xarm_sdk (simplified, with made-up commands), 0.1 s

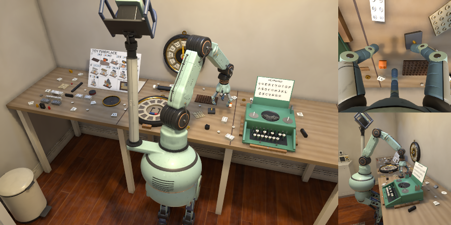R 397 -205 865, 1 -1 -100, 51 86 0, 79, tips 0 -48 146, 41 24 146, -41 24 147. Base. Camera -1066 -276 1858, 77 23 -60, 27 -96 -2
arm.set_servo_cartesian([396.6, -204.8, 864.8, 180.0, 0.7, 149.0])
arm.set_gripper_position(475)
arm.move_thumb(0.0, -47.9, 146.5)
arm.move_index(41.4, 23.6, 146.4)
arm.move_middle(-41.3, 23.9, 146.5)
base.move(0.0, 0.0, 0.0)

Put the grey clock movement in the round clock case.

arm.set_servo_cartesian([388.3, -175.9, 864.8, 179.7, 0.6, 125.3])
arm.set_gripper_position(479)
arm.move_thumb(0.0, -47.7, 146.1)
arm.move_index(41.7, 23.8, 146.4)
arm.move_middle(-41.7, 24.3, 146.1)
base.move(-0.2, 0.0, 0.0)
